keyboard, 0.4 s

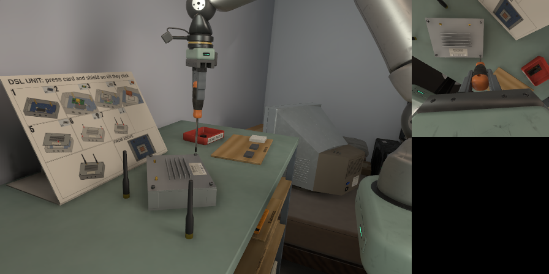R -16 98 761, 0 100 0, -31 0 95, 31. Base. Camera 322, 1 28 96, 100 -4 0

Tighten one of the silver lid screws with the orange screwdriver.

> w1 q52 x9
